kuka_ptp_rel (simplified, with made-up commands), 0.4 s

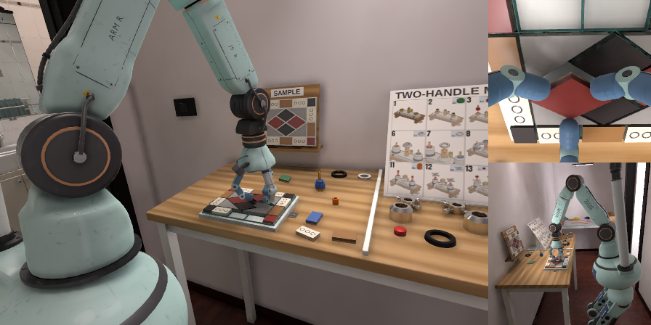R joints 18 20 128 5 24 -81, 342 -116 36, 1 -1 -100, 52 86 0, 39, tips 0 -26 132, 23 13 132, -26 15 133. Torso joints 275. Base. Camera -230 -426 348, 81 49 -30, 49 -87 -11

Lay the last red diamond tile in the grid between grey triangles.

PTP_REL {A1 1.20, A2 0.23, A3 1.23, A4 4.30, A5 -2.52, A6 -6.41}
GRIP(23.9)
